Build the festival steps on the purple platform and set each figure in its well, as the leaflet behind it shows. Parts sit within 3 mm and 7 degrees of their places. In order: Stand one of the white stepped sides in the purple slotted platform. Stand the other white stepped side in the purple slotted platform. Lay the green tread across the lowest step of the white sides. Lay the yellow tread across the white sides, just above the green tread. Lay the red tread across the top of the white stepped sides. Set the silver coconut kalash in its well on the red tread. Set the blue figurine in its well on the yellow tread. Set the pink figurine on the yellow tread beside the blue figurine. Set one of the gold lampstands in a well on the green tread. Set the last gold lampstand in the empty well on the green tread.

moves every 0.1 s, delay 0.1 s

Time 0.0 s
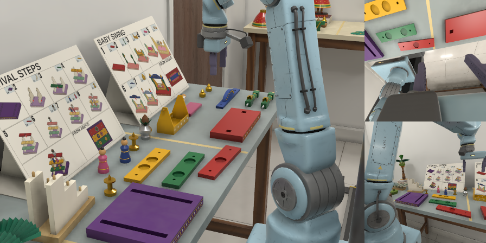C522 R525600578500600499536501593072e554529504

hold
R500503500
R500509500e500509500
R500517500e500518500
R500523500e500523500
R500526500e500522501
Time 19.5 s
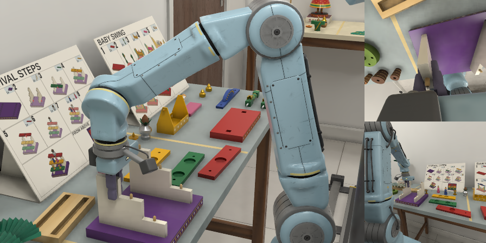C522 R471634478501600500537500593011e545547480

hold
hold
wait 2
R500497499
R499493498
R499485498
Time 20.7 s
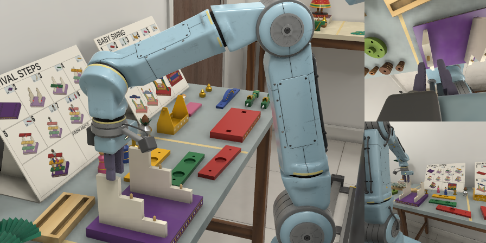C522 R471621478500600500536500593023e550546480

R530490532500482500500
R538500543500472500500
R538507547500468500500
R536512547500467500500
R533516548501466499500
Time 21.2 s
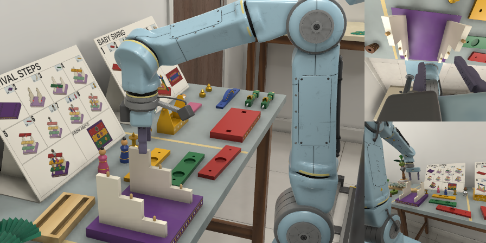C522 R487616496500600500500500600053e565545480

R531518549501466500500
R528520548500466500500
R526521547500467500500
R523524547501467500500
R520526546501468500500
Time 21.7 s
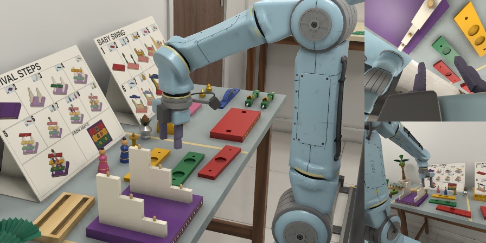C522 R503626522500600499441501581053e567545482

R517531546501469500500
R515535543501472500500
R512535535501478500500
R506530521500488500500
R502520508500495500500
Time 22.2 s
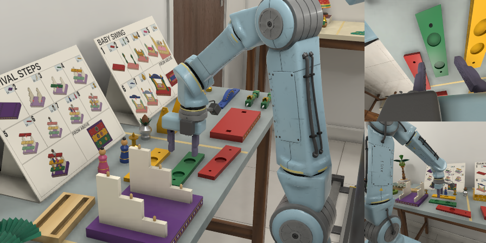C522 R512644545500600499408501540053e552547491

R500509503
hold
hold
hold
R500507499
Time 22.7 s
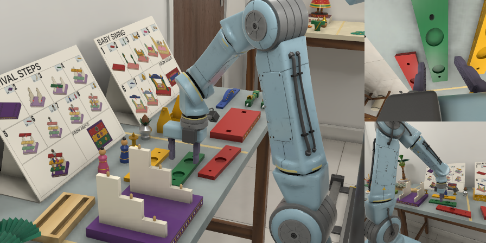C522 R512649548500600499407501536053e548548494

R499513499
R499515500
R499513500
R499509500
R499504501
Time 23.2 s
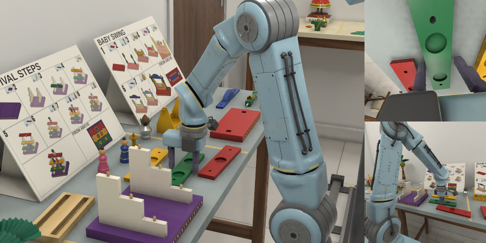C522 R512655547500600499407501536053e545549496

R499502501
hold
hold
R500500500500500500460
R500500500500500500460
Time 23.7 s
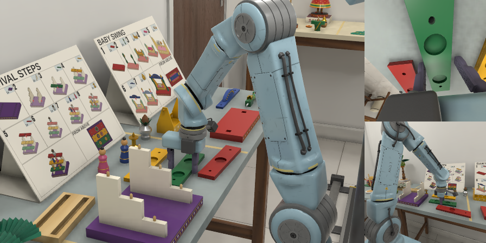C522 R512656548500600499407501536053e544549497

R500500500500500500460
R500500500500500500460
R500500500500500500490
R500500500500500500490
R500500500500500500490
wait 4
R500493500
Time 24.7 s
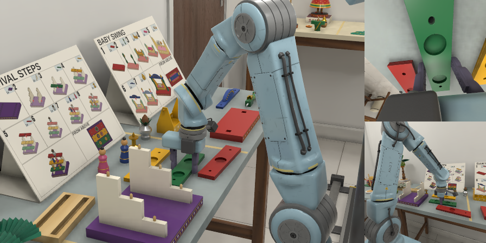C522 R512656548500600499407501536045e544549497

R501484498
R507473491
R514465483
R521466469
R524471457
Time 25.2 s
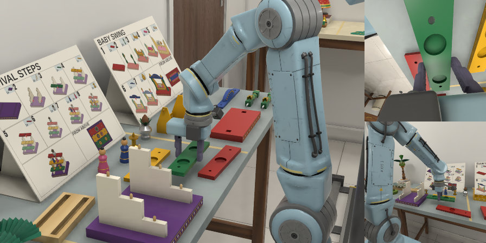C522 R516643543500600500407500536045e554546491

R522477448
R516483444
R506488441500501499500
R496492441
R485496442
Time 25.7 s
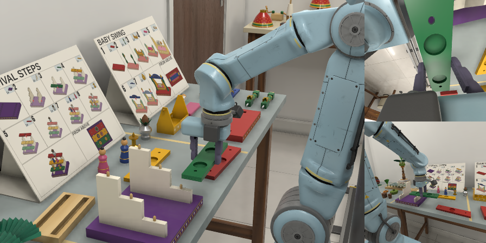C522 R524633514501600501407500537045e584547475

R475500445
R466504452
R462507458499500501500
R467510472
R475510483
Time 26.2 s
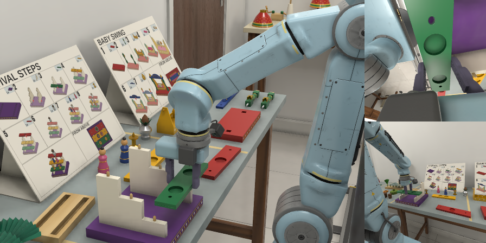C522 R509635488501600501407500537045e582546474

R486507493
hold
hold
hold
R498504501
R497508502499501500500
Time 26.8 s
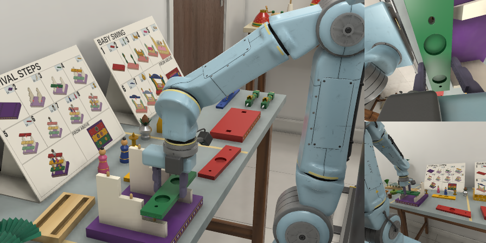C522 R504637485500600500407500537045e575545476

R498508502
R499506501
R499505500
R500506499
R501506499
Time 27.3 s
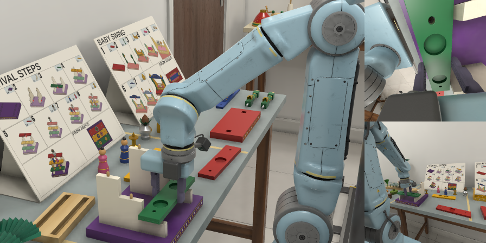C522 R503641486500600499407500538045e572545477

R500506500
hold
R500501500
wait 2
R500501500500500499510
R500501500500500499508
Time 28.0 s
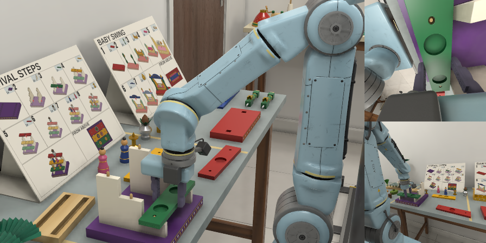C522 R504643486500600499407500538045e570545477

hold
hold
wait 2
R501497500
R502494500
R502488499
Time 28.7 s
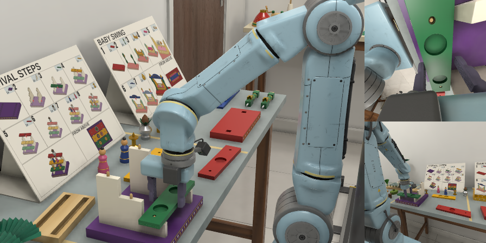C522 R504643486501600499407501538053e570545477

R501482501
R504471508
R507463519
R509467536
R508478552
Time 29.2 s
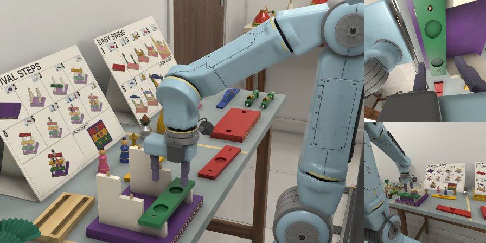C522 R506630490501600499407501538053e579546475

R504491561500500500500
R497501564
R489511565
R482518561501499500500
R475524556
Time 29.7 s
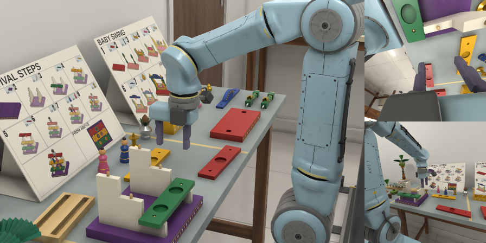C522 R505626521501600499407501538053e569545480

R470529551
R468535544
R469538535e452515533
R478534521
R488526510
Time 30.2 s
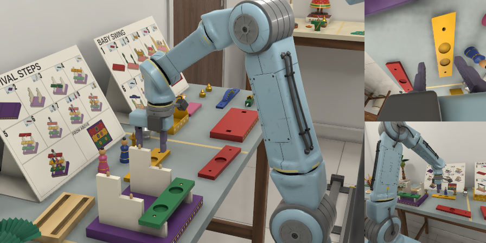C522 R490642547501600499407501537053e540550497

R494514502
R497505500
hold
hold
R500507499
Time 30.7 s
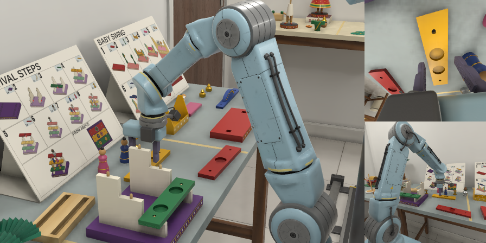C522 R487649549500600499407501537053e535552501

R499514499
R499516500
R499513501
R499509501
R498505501
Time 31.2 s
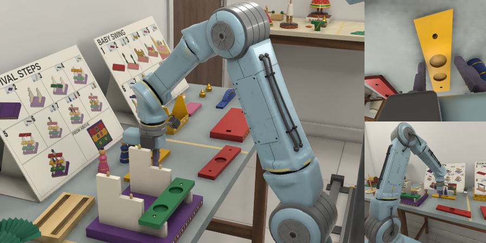C522 R487654549500600499407500537053e532554502

R499501500
hold
R500500500500500500460
R500500500500500500460
R500500500500500499460
hold
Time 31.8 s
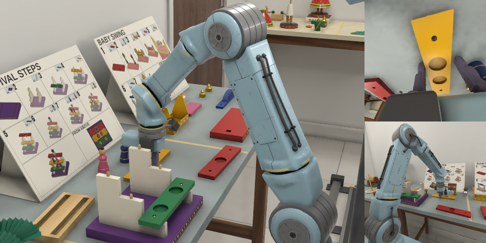C522 R486656549500600499407501537053e531554503

R500500500500500500500
R500500500500500501460
R500500500500500500490
R500500500500500500490
R500500500500500500490
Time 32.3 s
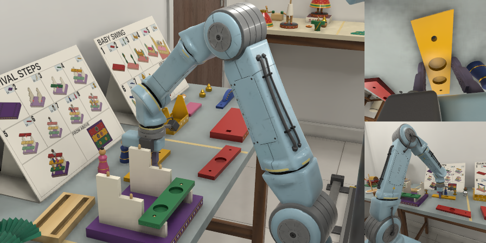C522 R486656549501600499407501537045e531554503

hold
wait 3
R500493500
R501485499
R508471496
R516461491
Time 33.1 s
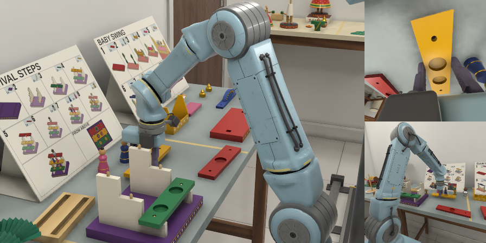C522 R487651549501600499407501537045e533554502

R528457483
R536461474
R539467467
R538473461
R533477453
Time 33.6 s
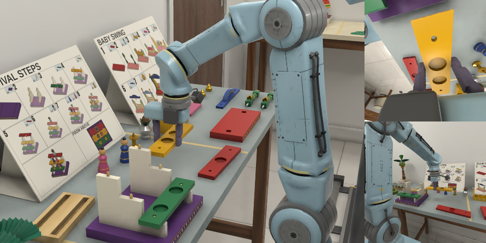C522 R503631536500600500407500537045e556546488

R525480447
R511486443
R499490440
R484495442
R471499444
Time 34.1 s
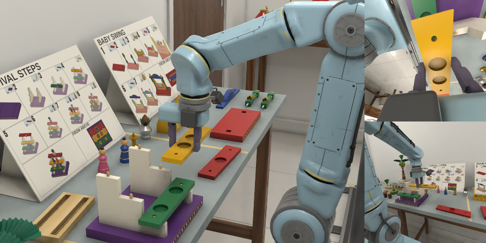C522 R511622507501600500407500537045e580546474

R462504451
R459508461
R464511473
R474512484
R486508493
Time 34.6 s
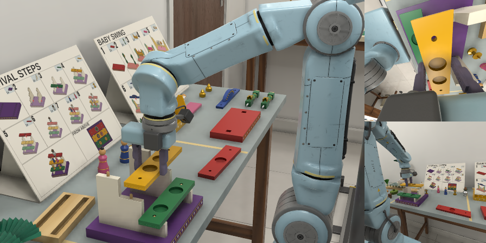C522 R493626486501600500407501537045e570545477

hold
hold
hold
R498504501
R497508501
R497508501
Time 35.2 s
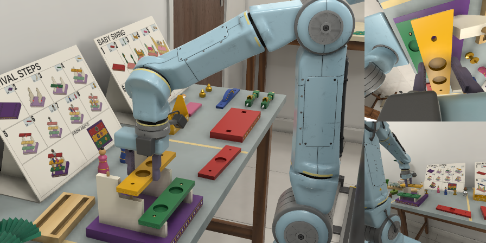C522 R491627486501600500407501537045e565545478

R499506500
R500506500
R500506500
R500506500
R500506500
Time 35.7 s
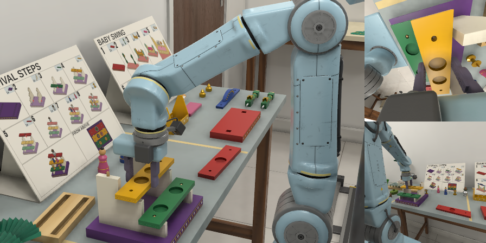C522 R490631486501600500407501537045e563545478

hold
hold
R500501500500500499510
R500501500500500499508
R500500500500500500500
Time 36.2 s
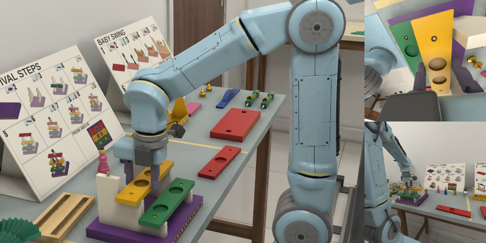C522 R490633486501600500407501537047e562545479

R500500500
hold
hold
hold
R501497500
R502493499
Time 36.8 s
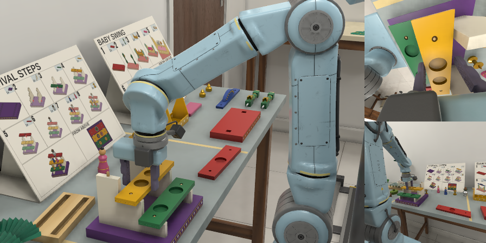C522 R490633486501600500407501537053e562545479

R502488499
R503484501
R511484510
R522487521
R533492533
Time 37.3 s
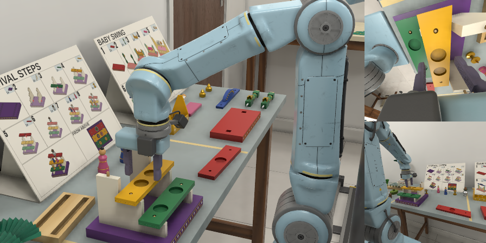C522 R492627487501600500407501537053e567545477

R539498542
R541502548500501500500
R540505551500502500500
R537507551500502500500
R535509553500502500500
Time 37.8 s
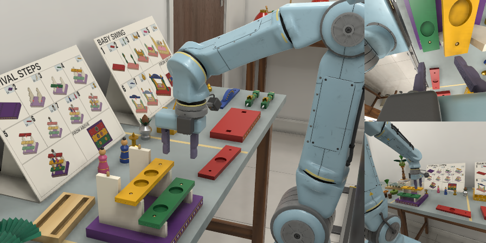C522 R512626510501600499408501538053e579546474

R532512553501502500500
R530515554501502500500
R528519555501502499500
R524523554501502499500
R520529550501502500500
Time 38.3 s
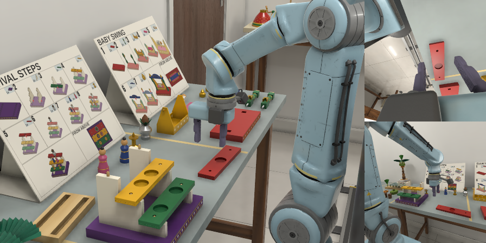C522 R529633539500600499409501542053e572545480

R516532544
R509530529500501500500
R504525515
R501514505
hold
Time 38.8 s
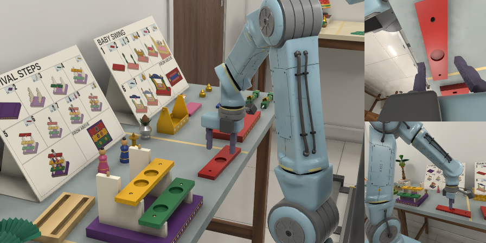C522 R536647557500600498410501544053e555547496

R499500500501500500500
hold
hold
R499507500
R499513501
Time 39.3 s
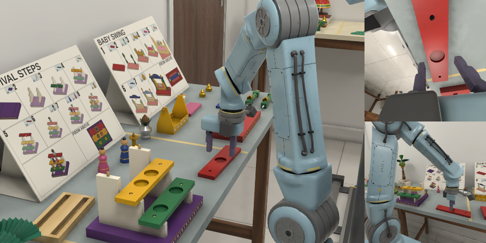C522 R536649558500600499410500544053e554547496

R499515501
R499513501
R499509501
R499505500
hold
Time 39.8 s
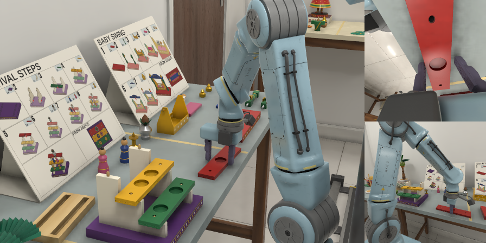C522 R536655558500600499410501544053e550549500

hold
R500500501500499500460
R500500501500500500460
R500500500500500500460
R500500500500500500490
